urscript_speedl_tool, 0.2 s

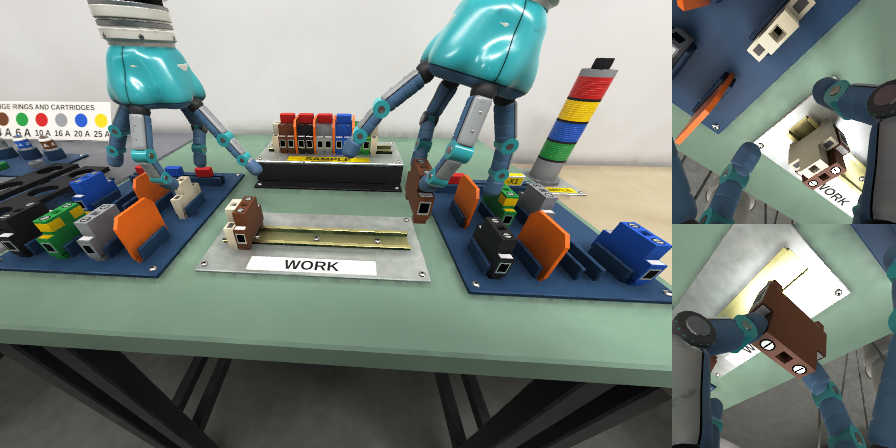R 88 98 230, -24 97 2, -7 0 -100, 33, tips 0 -22 122, 75 0 122, 0 24 123, -75 0 122. L -189 125 290, -4 100 -1, 7 1 100, 50, tips 0 32 122, 89 0 114, 0 -32 122, -90 0 114. Base. Head 7 36. Camera 206, 0 59 81, 100 0 0

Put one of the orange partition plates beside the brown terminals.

speedl(in_tool([-0.204, -0.021, 0.089, 0.00, 0.00, 0.00]), a=5) # right
rq_move(217) # right
set_thumb([0.000, 0.000, 0.000]) # right
set_index([0.000, 0.000, 0.000]) # right
set_middle([0.000, 0.000, 0.000]) # right
set_ring([0.000, 0.000, 0.000]) # right
speedl(in_tool([0.198, 0.069, -0.004, -0.01, 0.55, -0.01]), a=5) # left
rq_move(118) # left
set_thumb([0.000, 0.016, 0.001]) # left
set_index([0.022, 0.000, -0.017]) # left
set_middle([0.000, -0.017, 0.002]) # left
set_ring([-0.011, 0.000, -0.008]) # left
set_base([0.000, 0.000, 0.00])
set_head([0.00, 0.00])
